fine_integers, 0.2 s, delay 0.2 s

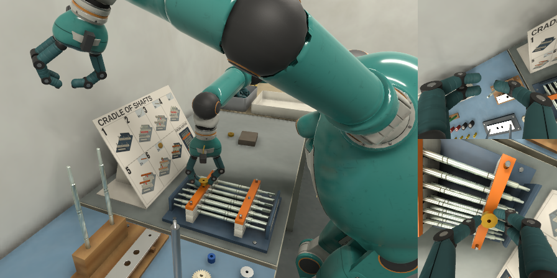R 420 166 86, 2 0 -100, 93 36 2, 19, tips 0 -17 144, 12 18 146, -12 19 146. L 615 410 411, 51 10 -86, -43 -83 -35, 19, tips 0 18 129, 12 -17 131, -12 -17 130. Base. Camera 153 796 554, 34 -83 -43, -93 -38 1
42040,16617,8650,17714,25787,175,1870,0,-1720,14390,1151,1841,14552,-1151,1877,14589,61515,40988,41125,-27103,7640,-7010,1854,0,1844,12941,1151,-1747,13059,-1151,-1695,13049,0,0,0

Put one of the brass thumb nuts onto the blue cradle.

42050,16952,8423,27465,15122,152,425,0,997,12984,1152,-630,13466,-1151,-807,13390,61532,41020,41068,-27108,7641,-7000,1863,0,1862,12946,1151,-1757,13051,-1151,-1707,13046,-5,-13,2
